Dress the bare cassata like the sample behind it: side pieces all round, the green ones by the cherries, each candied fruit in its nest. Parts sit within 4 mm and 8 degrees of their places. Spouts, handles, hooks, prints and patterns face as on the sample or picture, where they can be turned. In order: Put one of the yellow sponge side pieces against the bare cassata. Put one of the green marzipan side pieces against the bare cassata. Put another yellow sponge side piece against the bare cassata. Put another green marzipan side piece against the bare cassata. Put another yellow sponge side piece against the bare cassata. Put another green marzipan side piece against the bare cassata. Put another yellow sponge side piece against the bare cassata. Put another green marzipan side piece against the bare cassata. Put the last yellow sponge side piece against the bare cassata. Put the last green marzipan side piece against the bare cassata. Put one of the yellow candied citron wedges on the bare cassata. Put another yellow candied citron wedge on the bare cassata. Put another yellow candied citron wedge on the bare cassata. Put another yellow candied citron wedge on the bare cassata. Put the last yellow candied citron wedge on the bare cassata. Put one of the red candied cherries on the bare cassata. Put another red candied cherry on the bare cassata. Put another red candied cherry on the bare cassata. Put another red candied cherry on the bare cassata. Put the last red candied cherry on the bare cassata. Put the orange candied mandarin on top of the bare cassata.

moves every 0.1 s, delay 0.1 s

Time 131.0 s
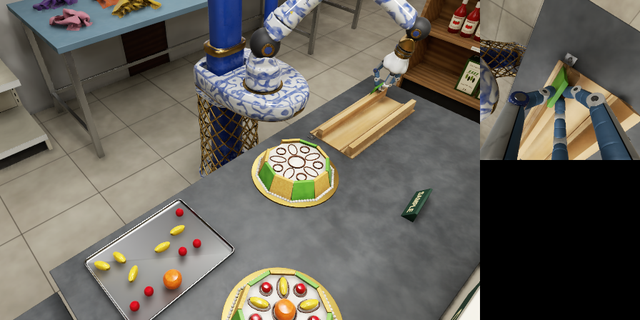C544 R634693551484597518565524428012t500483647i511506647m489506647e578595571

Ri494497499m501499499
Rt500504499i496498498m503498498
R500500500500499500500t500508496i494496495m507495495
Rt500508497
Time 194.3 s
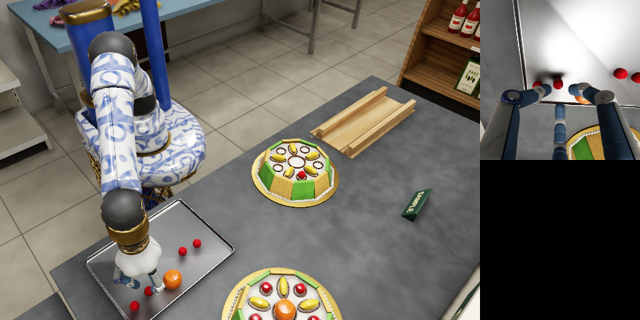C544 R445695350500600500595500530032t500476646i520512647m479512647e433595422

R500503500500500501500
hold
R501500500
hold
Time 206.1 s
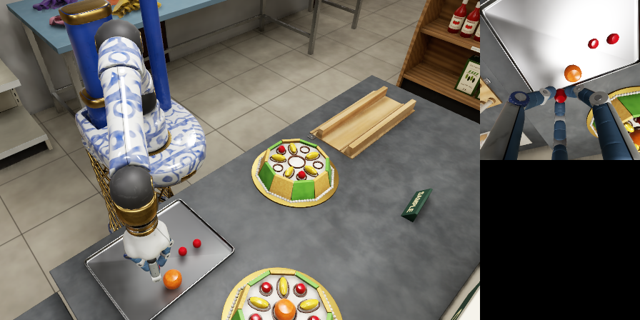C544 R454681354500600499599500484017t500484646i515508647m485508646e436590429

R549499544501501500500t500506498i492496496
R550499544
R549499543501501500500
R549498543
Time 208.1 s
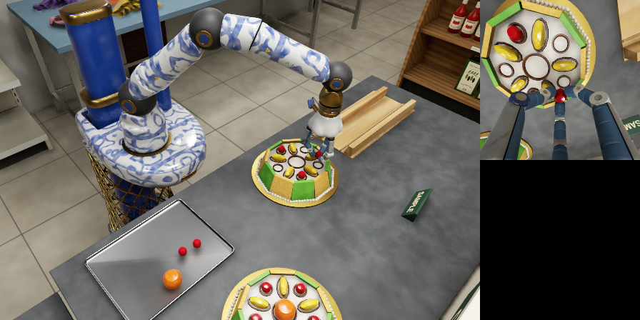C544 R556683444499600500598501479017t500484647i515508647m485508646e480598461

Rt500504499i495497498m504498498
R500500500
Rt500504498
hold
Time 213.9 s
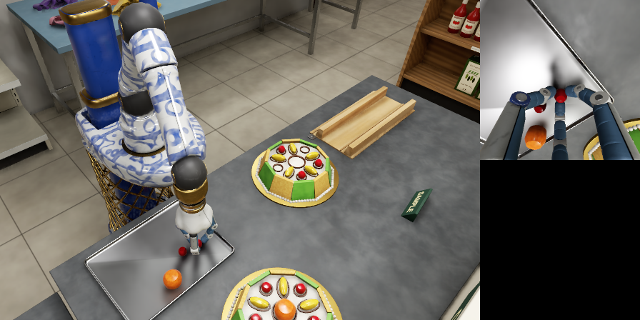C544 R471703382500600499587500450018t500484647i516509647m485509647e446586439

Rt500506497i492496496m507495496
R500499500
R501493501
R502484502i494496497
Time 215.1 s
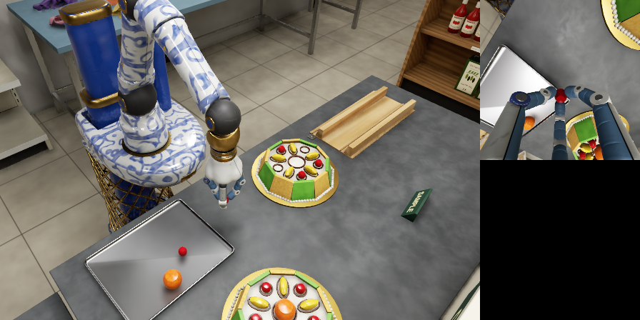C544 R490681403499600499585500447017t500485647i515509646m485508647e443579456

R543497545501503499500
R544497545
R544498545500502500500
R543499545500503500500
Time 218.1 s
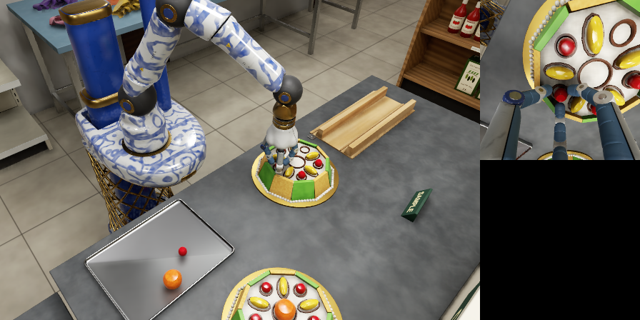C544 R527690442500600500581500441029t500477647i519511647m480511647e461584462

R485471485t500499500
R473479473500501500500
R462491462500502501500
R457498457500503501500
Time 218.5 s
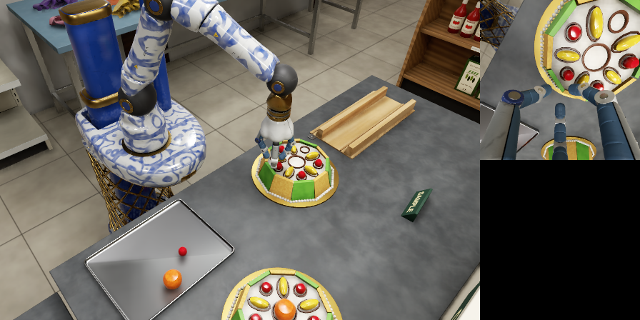C544 R521680435500600500580500440032t500476647i521512647m479512647e453580463

R456500457500504500500
R457500457500504500500
R457500456500503501500
R457500456500503501500
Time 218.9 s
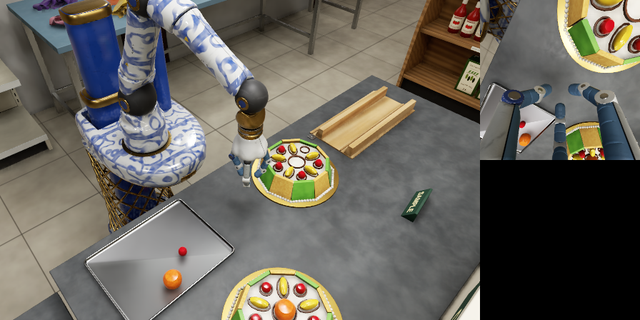C544 R502680416501600501577500436032t500476647i521512647m479512647e445578460

R456500457499504501500
R456500457499504501500
R457501457500503500500
R459508457500503500500
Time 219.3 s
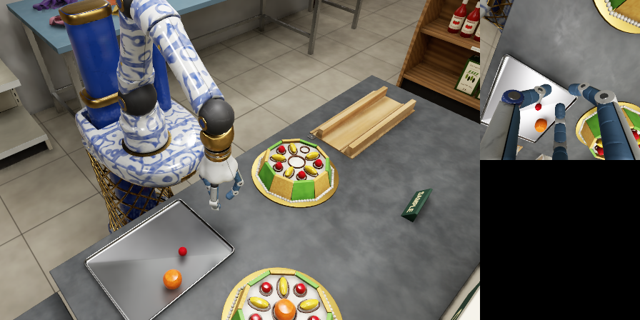C544 R483680398500600500574500432032t500476647i521512647m479512647e441578456

R461517460499503500500
R467527467499503501500
R475534475
R486529484499501500500
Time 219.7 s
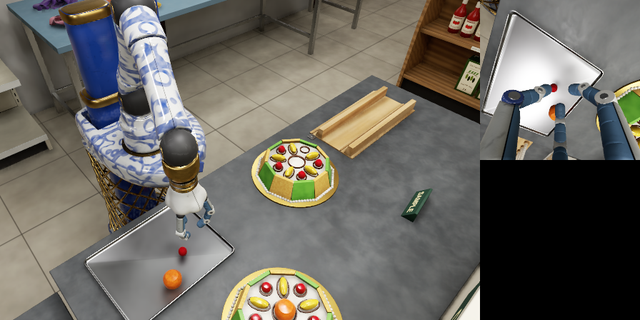C544 R466687381500600501571500429032t500476647i521512647m479512647e441582445

R493519492e506507489
R497509498
hold
R500500500
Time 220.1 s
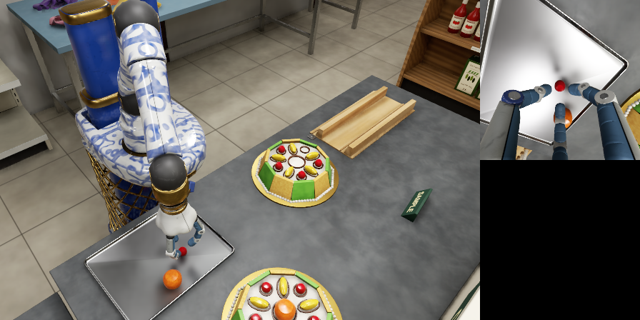C544 R462696376500600500570500429032t500476647i521512647m479512647e443585439

hold
R500501500
R500504501
R501508501
R501512501
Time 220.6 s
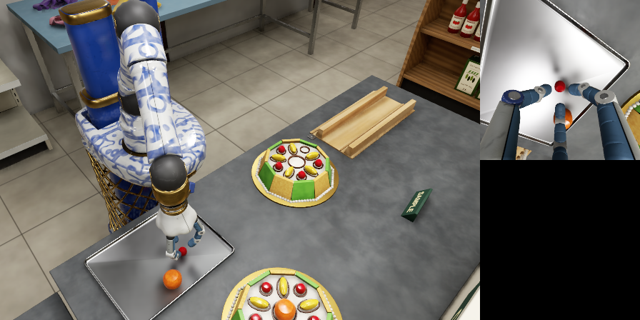C544 R462697376500600500570500429032t500476647i521512647m479512647e443585439

R500514501t500503500i497499500m503498500
R500511500t500505500i495497500m505497500
R500507500t500505500
R500504500t500505500i495497500m505497500
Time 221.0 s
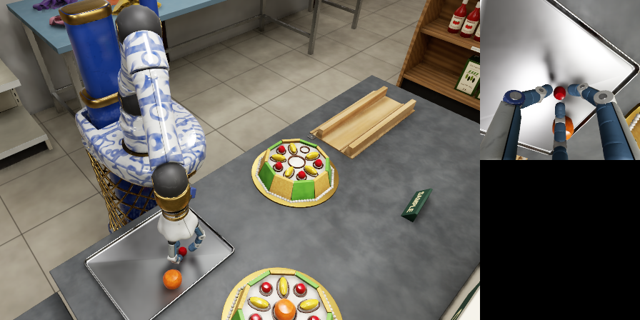C544 R462702376500600500570500429027t500479647i519511647m481511647e444587437

Rt500505500i495497500m505497500
Rt500505500i495497500m505497500
Rt500503499i497498498m504498498
Rt500505497i492496495m508495495
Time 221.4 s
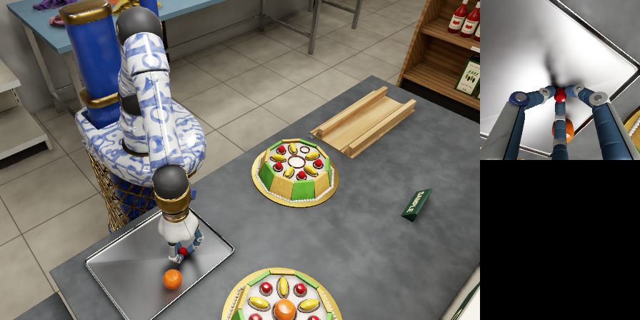C544 R462703376500600500570500429018t500483648i515509648m485509648e445587436

Rt500506496
R500499500i493496496
R501493501
R502484502
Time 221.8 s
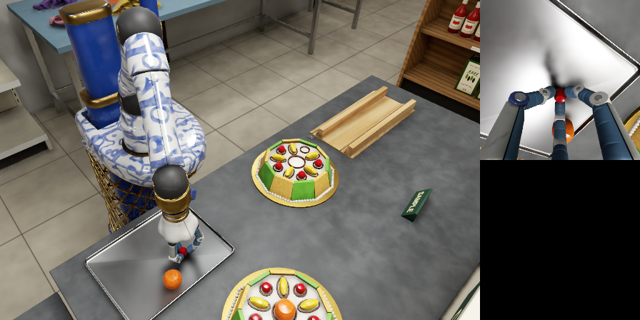C544 R462703376500600500570500429017t500484646i514508646m486508647e445587436

R504469504500501500500
R508458509
R519458520500502500500
R531465530501503501500
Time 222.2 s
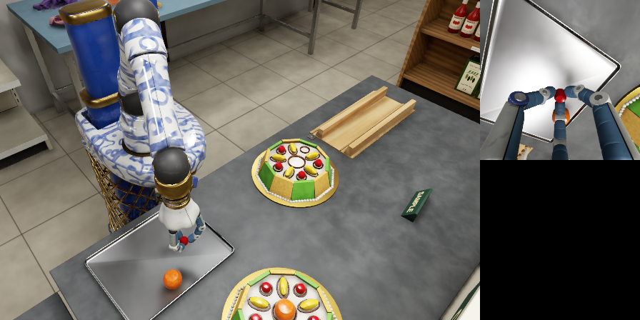C544 R464691378500600500569500428017t500484646i514508646m486508647e442583443

R539479538501503501500
R543491542500503500500
R545497544500504500500
R545499544501504500500
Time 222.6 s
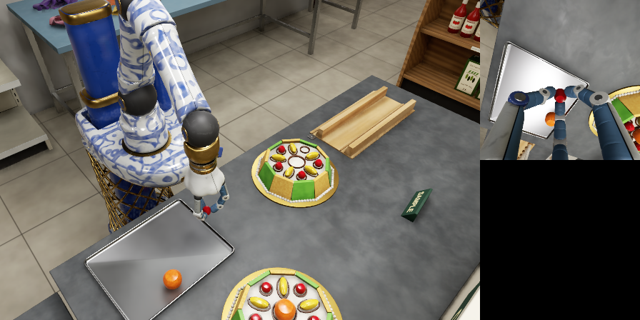C544 R480681394500600499566500425017t500484646i514508646m486508647e442579455

R545499544501504500500
R545498544501504499500
R545498544500505499500
R545498543500505500500
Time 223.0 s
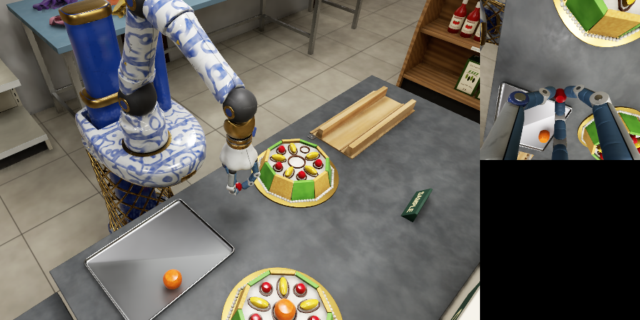C544 R499680413499600500561500421017t500484646i514508646m486508647e446578460

R545498544501504500500
R545499544501504499500
R545499544500504499500
R545498543500504499500
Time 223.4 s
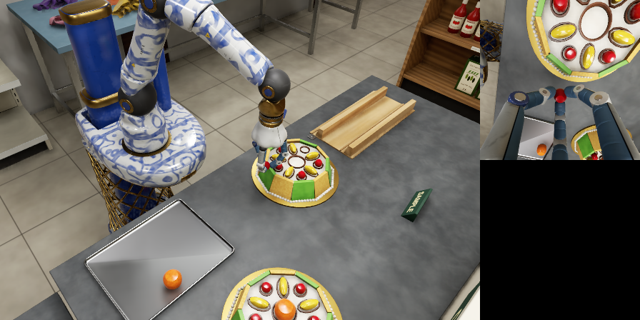C544 R519680432499600500556501417017t500484646i514508646m486508647e454580464

R545498543500503499500
R544499543500503499500
R541506540500503499500
R535512535
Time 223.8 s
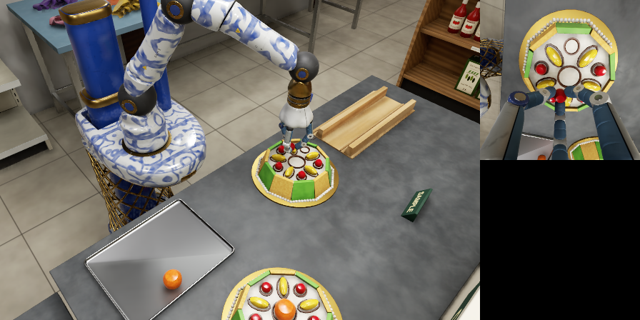C544 R538679451499600500551500414017t500484646i514508646m486508647e465585468

R523515522501501499500
R512515511
R504509503
hold
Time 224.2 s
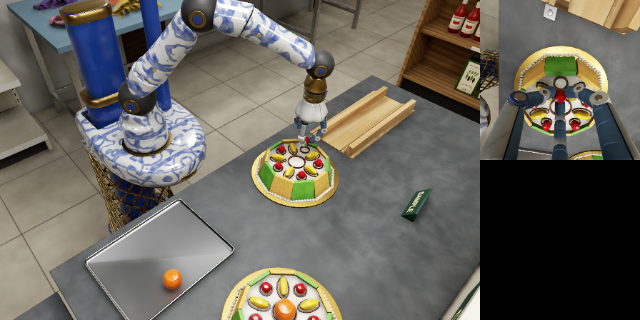C544 R549685462499600500549500413017t500484646i514508646m486508647e475591471

Rt500505498i494495497m507497496
hold
R500500500
hold
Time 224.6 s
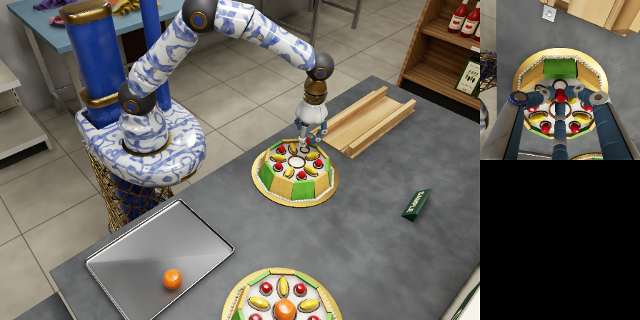C544 R550686462500600500550500413017t500484646i515508646m486508646e475591470

R500502500
R499505499
R499508499
R499510499
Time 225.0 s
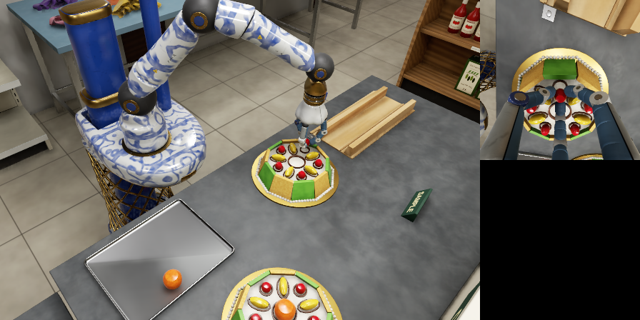C544 R550687462500600500550500413017t500484646i515508646m487508646e475592470

R500509500
R500507500
R500504500t500503499i496498499m503498499
Rt500501500i499500500m501500500
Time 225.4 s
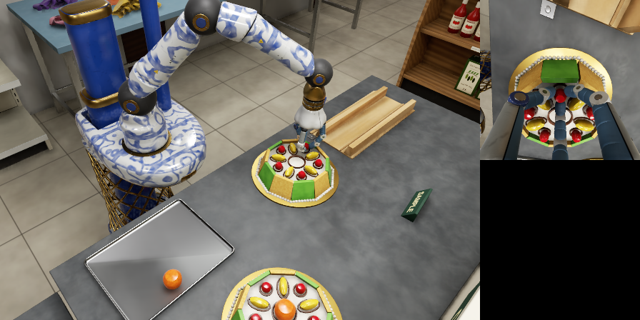C544 R549691462500600500550500413017t500484646i515508646m487508646e476593470

R500500500t500499500i501500500m499500500
Rt500498500i501501500m499501500
Rt500498499i502501499m498501499
Rt500497499i502501499m498501499
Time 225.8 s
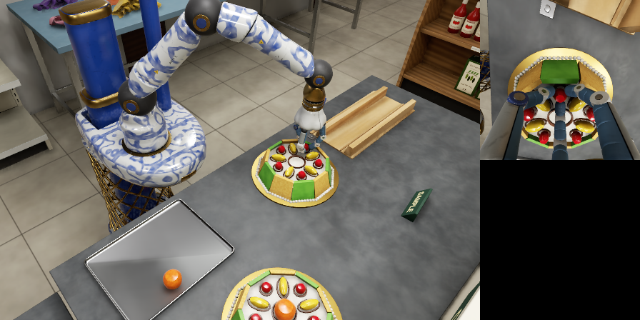C544 R549691462500600500550500413020t500482647i516509647m485509647e476593470

Rt500497500i503502500m497502500
hold
hold
Rt500499500m498500500
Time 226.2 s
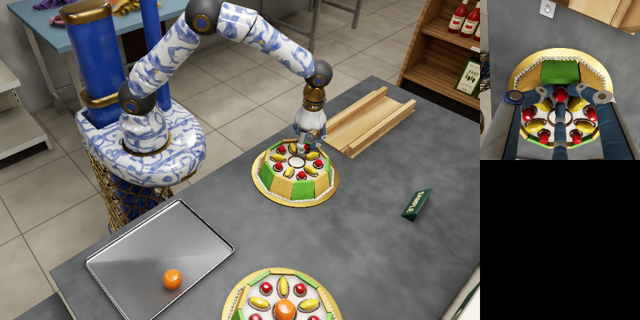C544 R549691462500600500550500413027t500478646i519510647m482511646e476593470

hold
Ri500501500
hold
R500497500
R500491500
R496482495t500494500i505503500m495503500
R489472487t500488500i510506500m490506500
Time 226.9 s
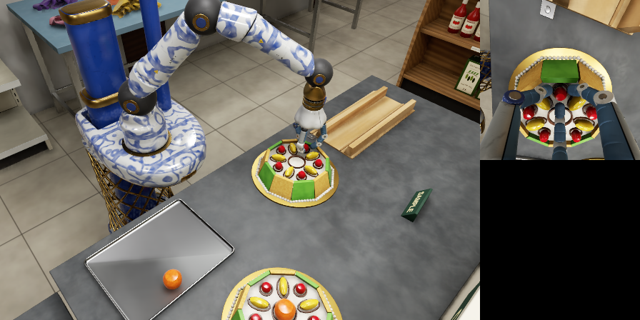C544 R550689462500600500550500413028t500478646i519511647m481511646e476592470

R478474475500499500500t500488500i511506500m489507500
R467486463t500492500
R461496455500498501500
R458499452
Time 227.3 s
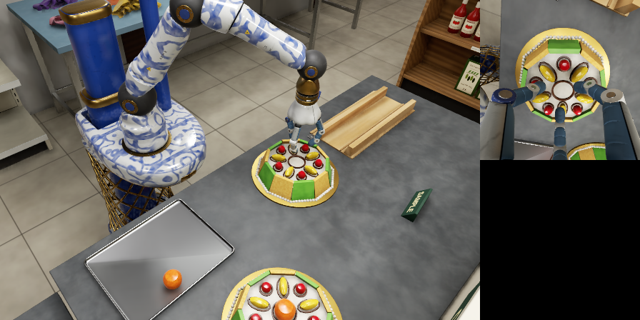C544 R541680452501600500550500414053t500465646i530517647m470517646e467586467

R458500452500498501500
R459500452
R459500452500498500500
R459500453500498500500
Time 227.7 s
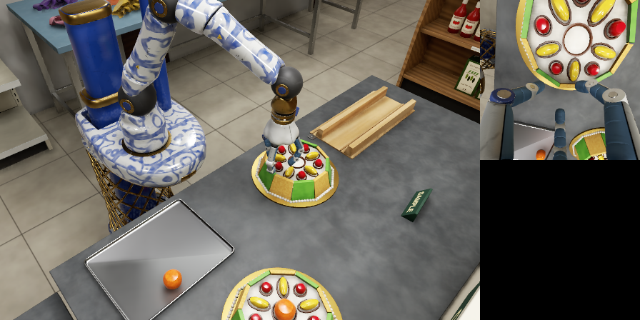C544 R523680431500600501553500415056t500464646i531518647m469518646e457582462

R459499453499498501500
R459500452499498501500
R459500452500498501500
R459500452500498501500
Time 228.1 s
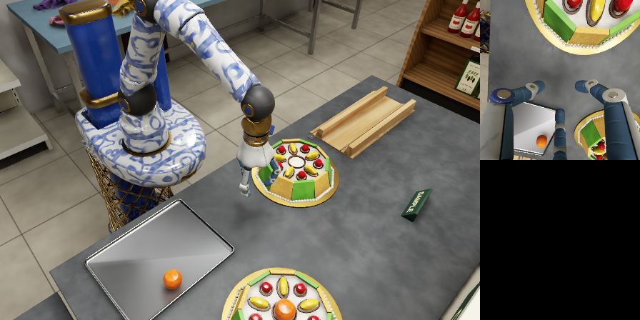C544 R505680410500600500556500417056t500464646i531518647m469518646e450580457

R459499452499498500500
R459500453499498500500
R459500453500498501500
R459500452500498501500
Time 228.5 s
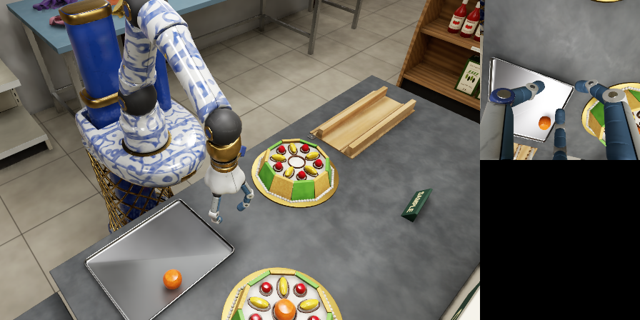C544 R487680389500600500558500419056t500464646i531518647m469518646e446581450

R460502452499498500500
R460506453
R463514457499499500500
R468524463
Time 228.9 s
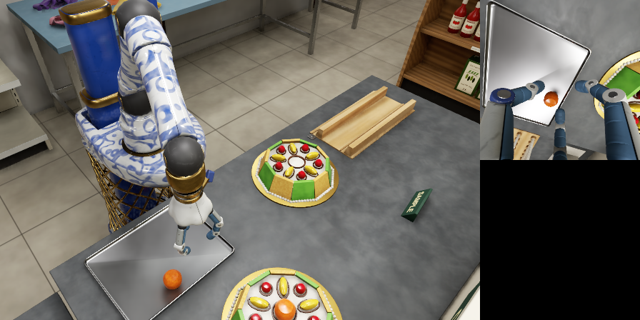C544 R469681368500600500560500420056t500464646i531518647m469518646e444586439

R477527473499499500500
R486522483
R494513493
R498505498
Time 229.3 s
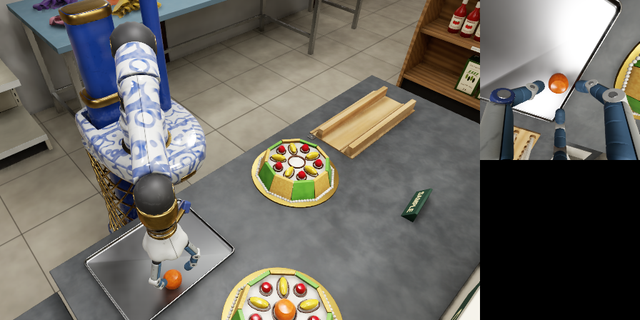C544 R458691356500600500562500421056t500464646i531518647m469518646e442593428

R500501500
hold
hold
R501504502
R501510503
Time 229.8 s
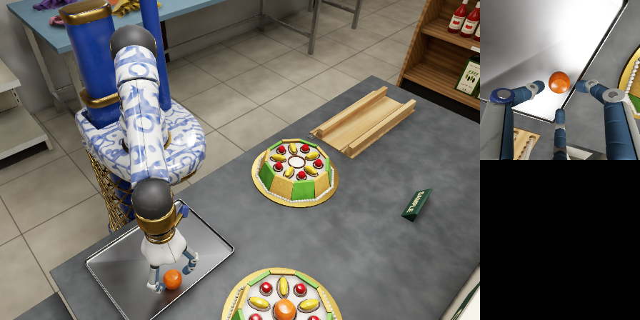C544 R458693355500600500561500421056t500464646i531518647m469518646e442593427

R501514503
R500516503501499500500t500502500i497499500m502499500
R500513502t500505500i496497500m504498500
R500509500500500500500i496497500
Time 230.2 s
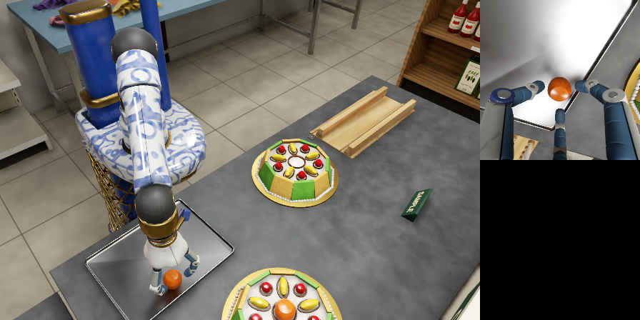C544 R458698357500600500562500421055t500464646i531518647m469518646e443594426

R500504500t500505500i496497500m503498500
Rt500505500i495498500m503498500
Rt500505500i495498500m503498500
Rt500505500i495498500m503498500
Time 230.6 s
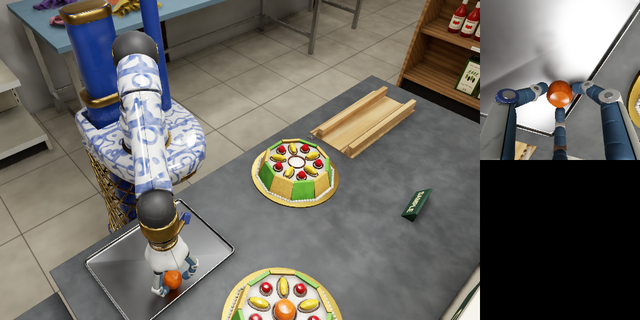C544 R458701357500600500562500421044t500471646i525514647m473516646e443595425

R500500500t500499500i500499500m503498501
Rt500502499i497497498m502498499
R500499500t500506498i492495497m506496498
R501493501t500505498i494497498m504498498
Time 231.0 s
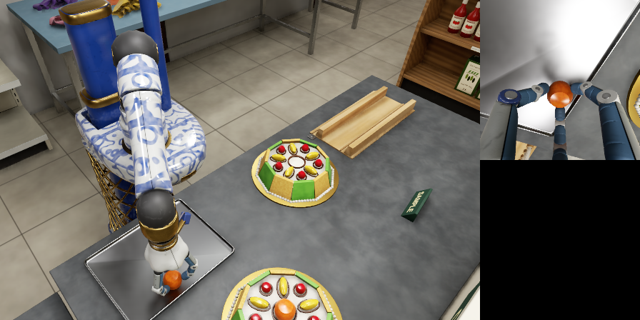C544 R458701357500600500562500421040t500472647i524514647m475514647e443595425

R502484502
R504469505t500504499
R508457510i496497498
R519457521i495496498m505498498
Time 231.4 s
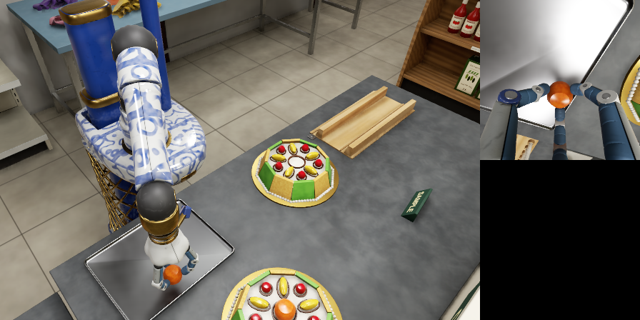C544 R459694358500600500562500421039t500473646i523514647m475514646e443592428

R530466532500499501500t500505498m506497498
R538480541i494495498
R541491545501499500500
R542497547
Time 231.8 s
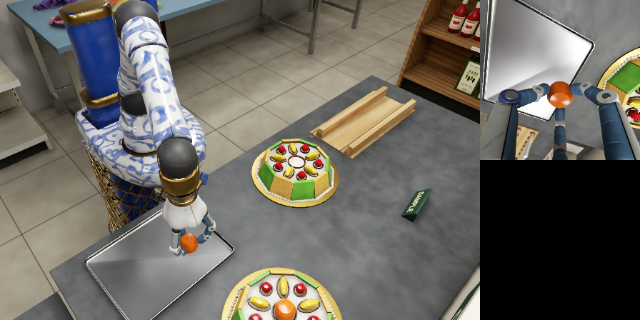C544 R471679371499600499563500422038t500473646i523514646m475514646e444585441

R543498547501499500500
R543498547
R543499546500499500500
R543498546500498500500
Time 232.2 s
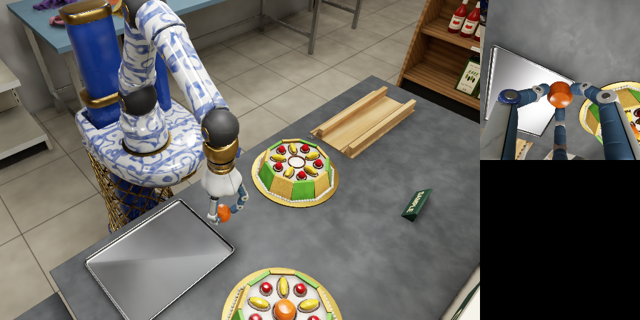C544 R489678391499600500563500423038t500473646i523513647m475514646e446581451

R542498547
R542498547501499499500
R543498546501499499500
R543498546
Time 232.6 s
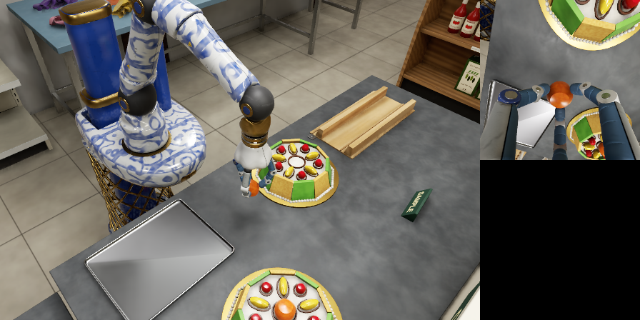C544 R508678411499600500565500424038t500473646i523513647m475514646e450580457

R543499547500499500500
R543498547
R542499546500499499500
R539505542
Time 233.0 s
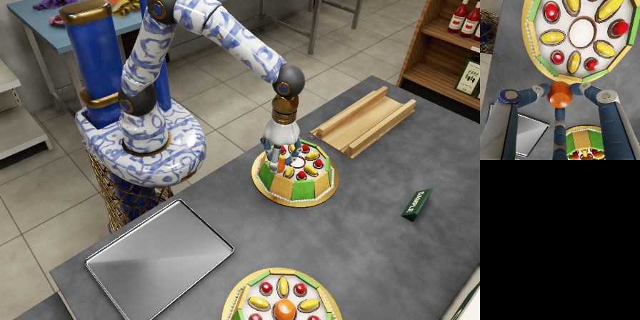C544 R527677432499600500566500425038t500473646i523513647m475514646e458583462

R533512536501499499500
R522515524
R511514512
R504509504
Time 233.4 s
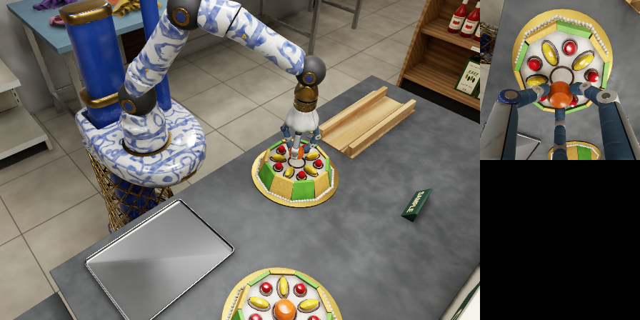C544 R541681447499600500567501425038t500473646i523513647m475514646e468587464

hold
hold
hold
hold
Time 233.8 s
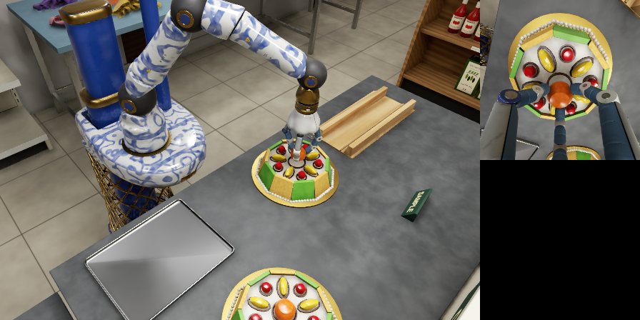C544 R542684448500600500567500425038t500473646i523513647m475514646e469588464

R500505500
R499511500
R500512500
R499510500t500504499i495497498m504497499
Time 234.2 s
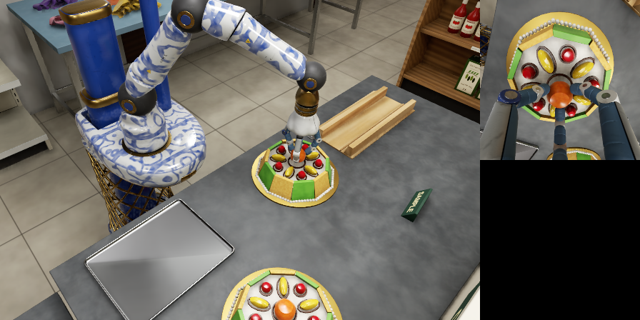C544 R542686448500600500567500425038t500473646i523513647m475514646e470589464

Rt500501500i498499500m501499500
R500501500t500499500i501500500m499500500
Rt500499500i501500500m499501500
Rt500498500i502501500m499501500
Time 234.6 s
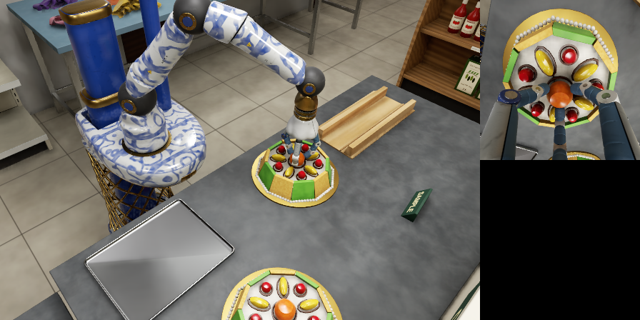C544 R542689448500600500567500425040t500472647i523514647m474514646e471589464

Rt500498500i502501500m498501500
Rt500497500i503502500m497502500
Rt500497500i504502500
Rt500497500m499501500
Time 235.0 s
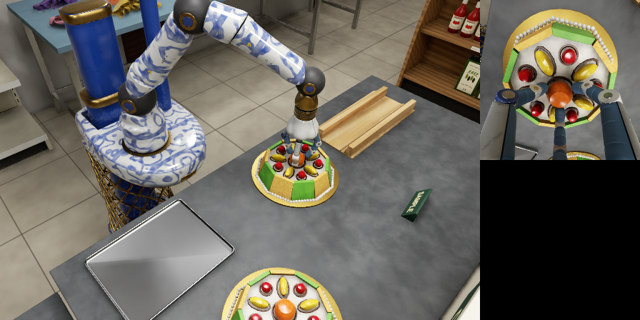C544 R542688448500600500567500425047t500469647i526515647m472516646e471589464

hold
hold
hold
R500493500
R500484500t500497500i502501499m498501500
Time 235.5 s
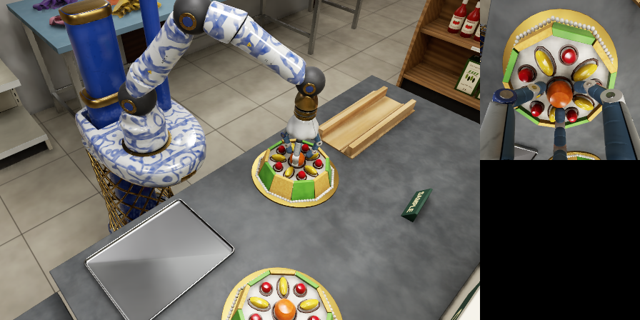C544 R542688448500600500567500425051t500467647i529517647m471517646e471589464

R499470502t500492500i507504499m493504500
R497459507t500487500i512507500m488507500
R493458520t500489500
R489463533t500493500i507504500m493504500
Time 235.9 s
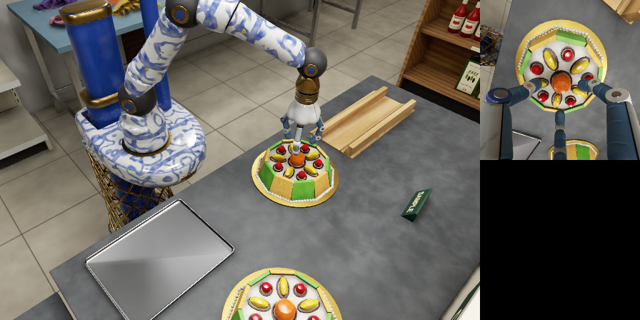C544 R541674450500600500567500425070t500457647i537521647m463521647e466586466

R486471541
R486478542500500501500
R489485533
R493491522
